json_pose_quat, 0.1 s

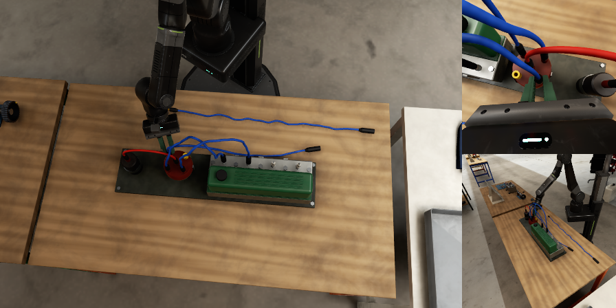R 544 182 139, 38 43 -82, 75 -66 0, 14. Base. Camera 759 653 1434, -24 -21 -95, -59 81 -4
{"arm": {"position": [0.544, 0.182, 0.139], "rotation": [0.121, -0.869, -0.394, -0.273], "gripper": 0.014}, "base": [0.000, 0.000, 0.000]}

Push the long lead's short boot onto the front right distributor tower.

{"arm": {"position": [0.544, 0.182, 0.141], "rotation": [0.122, -0.869, -0.394, -0.274], "gripper": 0.028}}
